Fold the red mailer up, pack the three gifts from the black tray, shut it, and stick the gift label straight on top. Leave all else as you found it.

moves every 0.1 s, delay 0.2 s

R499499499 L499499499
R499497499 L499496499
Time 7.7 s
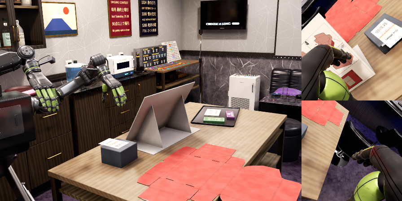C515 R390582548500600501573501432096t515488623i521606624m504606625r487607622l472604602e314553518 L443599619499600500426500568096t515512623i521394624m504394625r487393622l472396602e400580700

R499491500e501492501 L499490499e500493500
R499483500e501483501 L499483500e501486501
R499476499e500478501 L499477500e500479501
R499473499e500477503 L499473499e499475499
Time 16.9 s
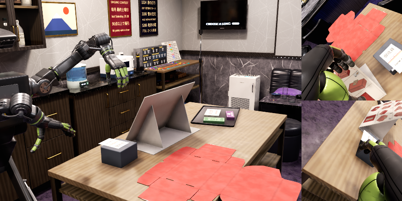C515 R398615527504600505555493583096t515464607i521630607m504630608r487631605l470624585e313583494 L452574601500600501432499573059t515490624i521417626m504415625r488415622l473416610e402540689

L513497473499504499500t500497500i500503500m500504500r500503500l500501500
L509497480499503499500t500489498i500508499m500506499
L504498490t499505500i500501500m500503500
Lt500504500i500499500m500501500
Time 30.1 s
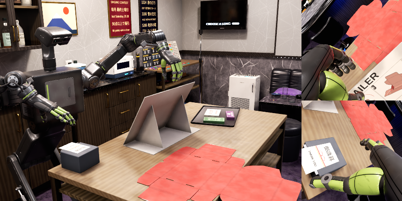C515 R393601542500600500600500505083t588548599i526642599m504650604r484639601l465622587e298577529 L515573625500600500437500577046t515484624i521423625m504422625r488422622l473420609e463534710

Rt488508498i496489511m500494506l498501498
Rt493488510i490461527m499456522r500481514l499496504
Rt486472515i491428530m500409506r504428517l505459519
Rt473460509i495421517m502404469r507402483l514425501
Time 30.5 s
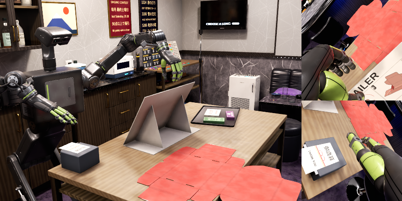C515 R393601541500600500600500505031t563600575i526641599m504650605r483643599l460622586e298577529 L515573625500600500437500577046t515484624i521423625m504422625r488422622l473420609e463534710

Rt466457496i499444503m503438450r506422455l517425469
Rt474470492i500475497r504466451l506456456
Rt486483495i499494499l505489472
Rt495496497i500498499m500499496r500500492l504500492
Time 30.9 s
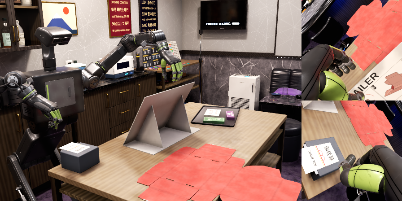C515 R393601541500600500600500505000t537563587i517559627m505547589r489545592l473549591e298577529 L515573625500600500437500577046t515484624i521423625m504422625r488422622l473420609e463534710

Rt497497498i501494498r500500497l501501496 L499501501
Rt498498499i501496499 L499508500
Ri500499500 L499517499
Ri500501500 L499521499
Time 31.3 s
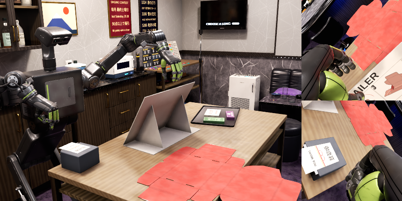C515 R393601541500600500600500505000t523546581i517550625m506544574r490540567l478538562e298577529 L515573625500600500437500578046t515484624i521423625m504422625r488422622l473420609e463534710

L499521500
L499519500
Ri500499500 L500517501500499500500
Ri500497499 L499510500
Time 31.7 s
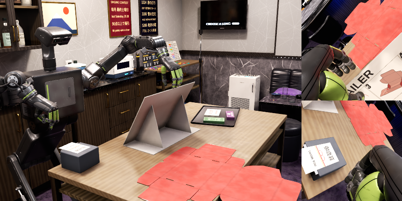C515 R393601541500600500600500505000t521544581i518548624m506543574r490540566l477539560e298577529 L515582625500600500437500578046t515484624i521423625m504422625r488422622l473420609e465536711

Ri500498500
Ri500501500
Lt500495500i500505500m500504500r500505500l500504500
hold
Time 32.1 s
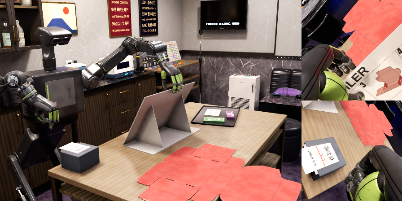C515 R393601541500600500600500505000t521544581i517546624m506543574r490540566l477539560e298577529 L515587625500600500436500577046t515484624i521423625m504422625r488422622l473420609e465537712

Lt500495500i500505500m500504500r500505500l500504500
Ri499502501 Lt500496500i500505500m500504500r500505500l500504500
Lt500496500i500505500m500504500r500505500l500505500
Li500505500m500504500r500505500
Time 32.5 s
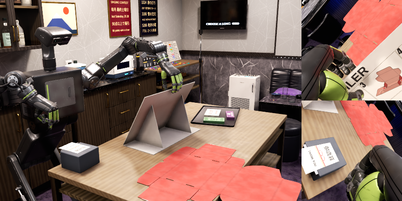C515 R393601541500600500600500505000t521544581i518546624m506543574r490540566l477539560e298577529 L515587625500600500436500577037t515479624i521427625m504426625r488426622l472424609e465537712

Lt500496500i500505500m500504500r500505500l500505500
Lt500496500i500505500m500504500r500505500l500505500
Li500505500m500504500r500505500l500505500
Lt500496500i500505500m500504500r500505500l500505500
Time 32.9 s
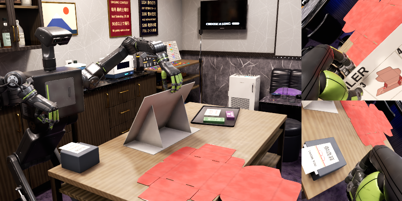C515 R393601541500600500600500505000t521544581i517548625m506543574r490540566l477539560e298577529 L515586625500600500436500577028t515475624i521433625m504431625r488432622l472429609e465537712

Lt500496500i500501500m500504500r500505500l500505500
Lt499496500i500499500m500504500r500505500l500505500
Lt499496500m500504500r500505500l500506500
Lt500496500m500504500r500505500l500506500
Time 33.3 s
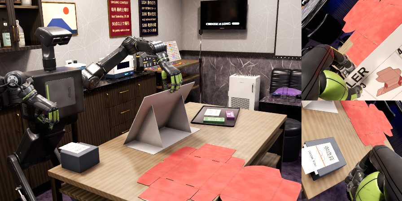C515 R393601541500600500600500505000t521544581i517548625m506543574r490540566l477539560e298577529 L515586625500600500436500577018t516470624i521437626m504437625r488439622l472437609e465537712

Lt500496500m500504500r500501500l500506500
Lt500495500m500505500l501506500
Lt500496500m500505500
Lt500495500m500499500
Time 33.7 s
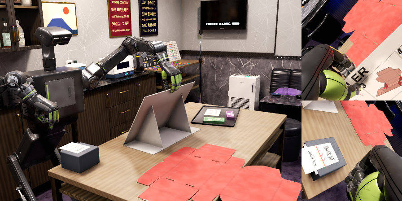C515 R393601541500600500600500505000t521544581i517548625m506543574r490540566l477539560e298577529 L515586625500600500436500577013t515466624i521436626m504441625r487443622l472443609e465537712

Lt500495500m500498500
Lt500495500
Lt500499499i500502499m500502499r500501499l500496500
Lt501493497i500506498m500505498r500502499l500497500
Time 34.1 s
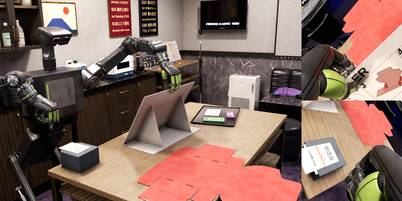C515 R393601541500600500600500505000t521544581i517548625m506543574r490540566l477539560e298577529 L515586625500600500436500577007t515461624i521436626m504441626r488442622l473447610e465537712

Lt501487495i500510498m500507498r500503499
Li500508498r500501499
Lt501490496r500501500
Lt501490496m500505498r500502499l500501500
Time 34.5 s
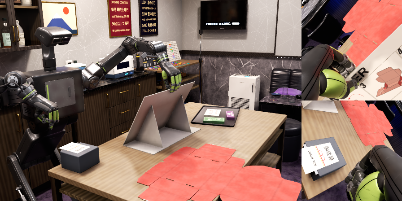C515 R393601541500600500600500505000t521544581i517548625m506543574r490540566l477539560e298577529 L515587625500600500436500577001t516457623i521439625m504443625r487443621l473444610e465537712

Lt501489496r500501500
Lr500502499
Lt501488495i499507498m501505498
Lm501506498
hold
L500499502t501488495m500506497
Lt501487495i500508498
Lm500506497
Lt501486494i500508497
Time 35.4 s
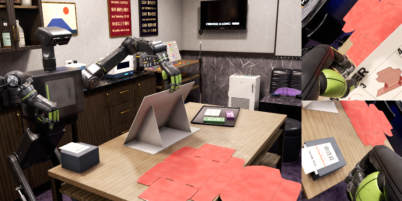C515 R393601541500600500600500505000t521544581i517548625m506543574r490540566l477539560e298577529 L515587625500600500436500577000t516456623i521440625m504444626r487444621l473445610e465537712

hold
Lt501485494i499509497m501507497
L496496503
L490493507499500498500t501485493
L485491511498500497500
L483490512497500497500
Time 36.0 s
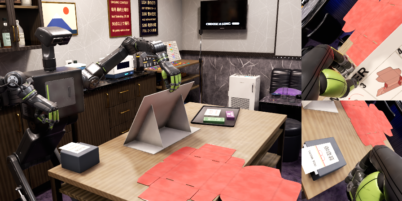C515 R393601541500600500600500505000t521544581i517548625m506543574r490540566l477539560e298577529 L514586626500600500436500577000t516455623i520440625m504444626r487444621l473445610e465537712

L484490512498500497500
L484490512498500498500
L484490512498500498500
L483490512498500497500
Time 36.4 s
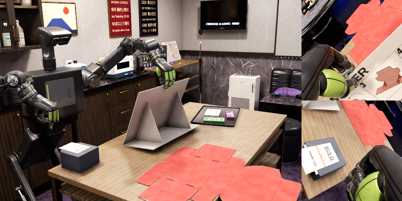C515 R393601542500600500600500505000t521544581i517548625m506543574r490540566l477539560e298577529 L508582631505600497436506577000t516455623i520441625m504444625r487444621l473445610e461539721

L482490512498500497500
L481490513498500497500
L482490513499500497500
L483489512499500498500
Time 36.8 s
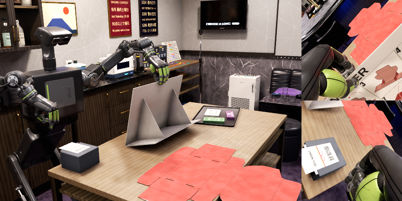C515 R393601542500600500600500505000t521544581i517548625m506543574r490540566l477539560e298577529 L501579636509599493437511577000t516455623i520441625m504444625r487445621l473445610e458544729

L485484510499500499500
L490476506499500499500
L495471503
L498472501
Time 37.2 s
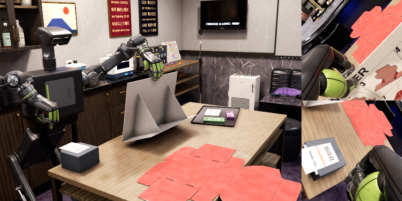C515 R393601542500600500600500505000t521544581i517548625m506543574r490540566l477539560e298577529 L495573641512599491437515576000t516455623i520441625m504444625r487445620l473445610e455549736

L499480499
L499490499t500486494
hold
L500499501
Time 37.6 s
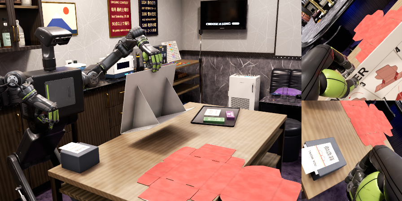C515 R393601542500600500600500505000t521544581i517548625m506543574r490540566l477539560e298577529 L494564642512599491437515576000t516455623i520441625m504444625r487445620l473445610e453544734

hold
L503498504500499499500
L508498511499495499500
L514498519499491498500
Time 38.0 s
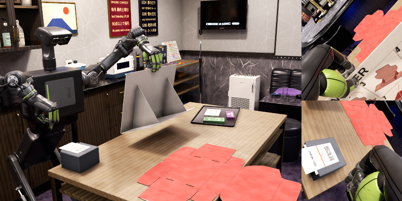C515 R393601542500600500600500505000t521544581i517548625m506543574r490540566l477539560e298577529 L495564642512599491437515576000t516455623i520441625m504444625r487445620l473445610e453544734

L520499527499487497500
L524499532499484497500
L526499535500483497500
L528498536500482497500
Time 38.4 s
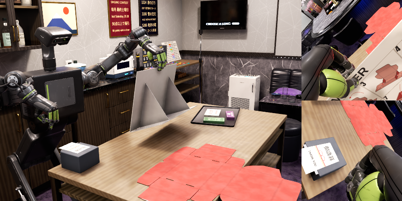C515 R393601542500600500600500505000t521544581i517548625m506543574r490540566l477539560e298577529 L504564653517598491424519563000t516455623i520441625m504444625r487445621l473445610e453550738

L528498535500482497500
L527498535500482497500
L527498536500482497500
L527498536499482497500
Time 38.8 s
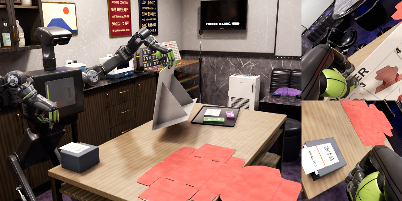C515 R393601542500600500600500505000t521544581i517548625m506543574r490540566l477539560e298577529 L516564666522597495413522543000t516455623i520441625m504444625r487445621l473445610e452554741

L528498536499482496500
L528498535500482496500
L527499535500482497500e498492499
L526498534500482497500e499492498
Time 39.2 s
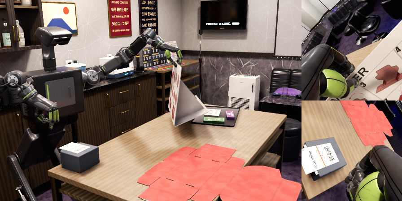C515 R393601542500600500600500505000t521544581i517548625m506543574r490540566l477539560e298577529 L529563681527596499406527518000t516455623i520441625m504444625r487445621l473445610e453557742

L525497533500483496500t499486494i500509496e501493497
L522498528500486497500
L517497521500489498500
L510498513500493498500
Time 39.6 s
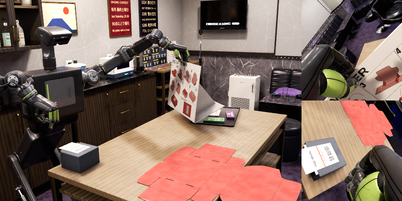C515 R393601542500600500600500505000t521544581i517548625m506543574r490540566l477539560e298577529 L542563696530595506405531493000t516455623i520441625m504444625r487445621l473445610e453555741

L503497505
hold
hold
hold
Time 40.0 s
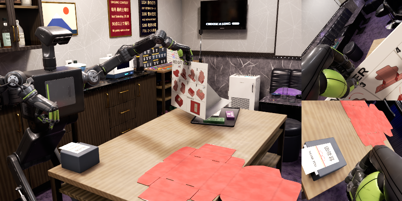C515 R393601542500600500600500505000t521544581i517548625m506543574r490540566l477539560e298577529 L546564701531595508406532485000t515455623i521441625m504444625r487445621l473445610e453553740

hold
hold
L498497498
hold
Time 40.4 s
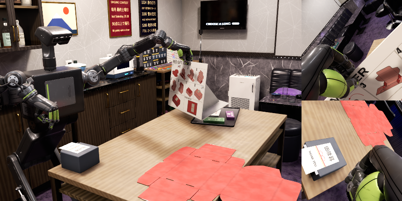C515 R393601542500600500600500505000t521544581i517548625m506543574r490540566l477539560e298577529 L546564701531595508406532486000t515455623i521441625m504444625r487445621l473445610e453553740

hold
hold
L499498499 B499501499
Lt499487495i500509497m500507496 B497505497
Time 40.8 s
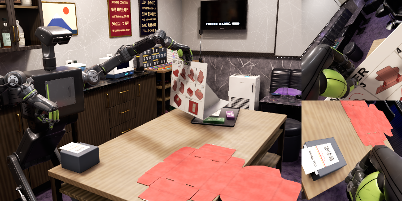C515 R393601542500600500600500505000t521544581i517548625m506543574r490540566l477539560e298577529 L546563700531595508406532486000t515455623i521441625m504444625r487445621l473445610e453553740

B494511493
B491517488
B488523484
B485528481
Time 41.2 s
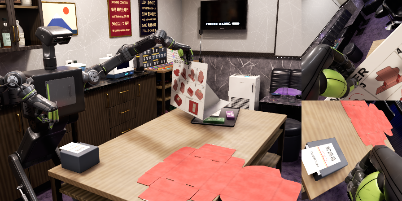C515 R392602544500600501600500504000t521544581i517548625m506543574r490540566l477539560e297577532 L548563700532595508406532487000t515456623i521441625m504444625r487445621l473445610e455553741

B482533478
B480538474
B478543471
B476547468
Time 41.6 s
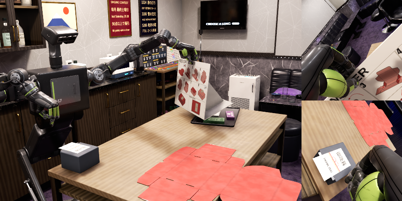C515 R389601557500600500600500497000t521544581i517548625m506543574r490540566l477539560e294577549 L554563703532595506406532493000t515456623i521441625m504444625r487445621l473445610e463553749

B474551466
B472554463
B471557461
B470560460
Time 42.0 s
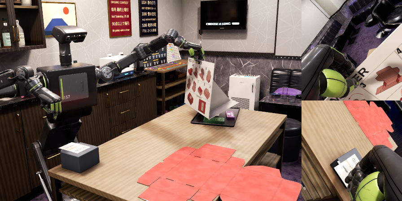C515 R386601578500600500599500487000t521544581i517548625m506543574r490540566l477539560e291577578 L565563707532595503405532502000t515456623i521441625m504444625r487445621l473445610e479553760

B469562458
B468564457
B467565456
B467564457
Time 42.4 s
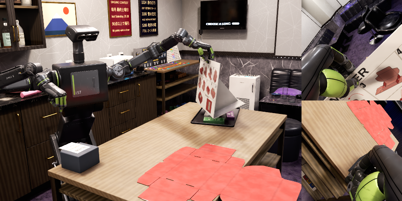C515 R386601604500600500597500475000t521544581i517548625m506543574r490540566l477539560e292577615 L580563709532595498406532514000t515456623i521441625m504444625r487445621l473445610e500553773

B467565457
B468564457
B469563457
B470561459
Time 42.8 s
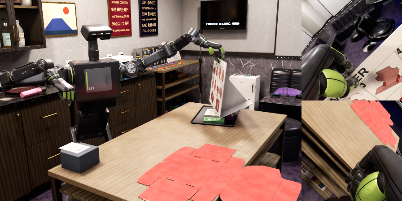C515 R389601632500600500593500462000t521544581i517548625m506543574r490540566l477539560e297577655 L595563711532595494409532527000t515456623i521441625m504444625r487445621l473445610e525553784

B470558461
B472555463
B473552464
B475549467
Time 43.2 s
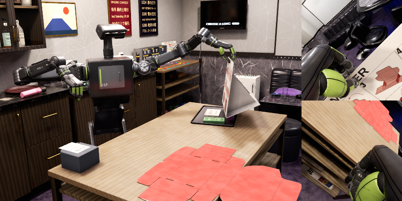C515 R396601659500600500587500450000t521544581i517548625m506543574r490540566l477539560e310577700 L612564709531595490414532539000t515456623i521441625m504444625r487445621l473445610e555553792

B477545470
B479540473
B482535476
B484530480
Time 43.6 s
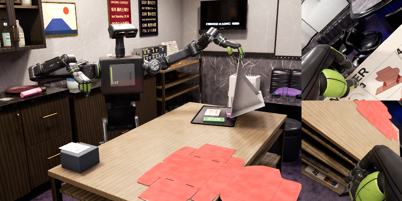C515 R403601676500600500582500443000t521544581i517548625m506543574r490540566l477539560e319577721 L621563707530595487417532546000t515456623i521441625m504444625r487445621l473445610e570553795

B487524483
B490518487
B493513491
B496508495
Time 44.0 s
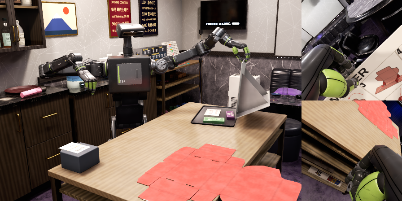C515 R408601687500600500579500438000t521544581i517548625m506543574r490540566l477539560e327577738 L628563705529595485420532551000t515456623i521441625m504444625r487445621l473445610e582553796

hold
hold
hold
hold
